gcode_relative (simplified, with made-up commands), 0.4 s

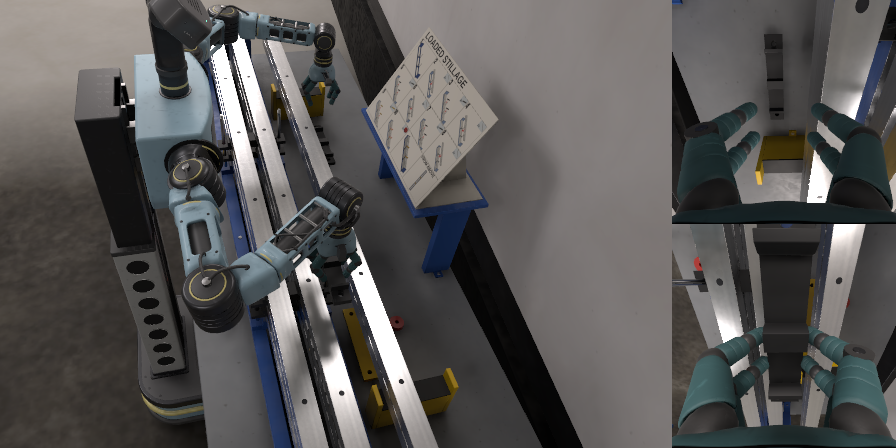R 337 -358 305, 0 0 -100, 100 2 0, 33, tips 19 -23 130, 19 26 131, -19 26 131, -19 -24 130. L 498 420 202, -1 -1 -100, -100 1 1, 55, tips 19 36 131, 19 -36 131, -19 -36 131, -19 36 131. Base. Camera 86 -1060 1265, 22 64 -74, 97 -25 8

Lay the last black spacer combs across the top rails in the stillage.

T1 G91 G1 X0.0 Y0.0 Z0.0 A0.0 B0.0 C0.0 S18.3
T2 G91 G1 X15.3 Y7.2 Z-81.7 A0.0 B0.0 C0.0 S55.8
